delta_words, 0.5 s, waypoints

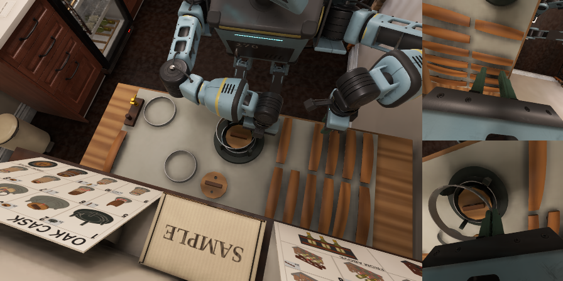R 79 803 326, -10 99 3, 96 10 -27, 3. L 286 696 301, 0 100 0, 28 0 96, 28. Base. Camera 929, -10 93 35, 99 11 0

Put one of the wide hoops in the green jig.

R right 12 down 12 away 1 tipaway 0 close 3 L right 0 B500500500
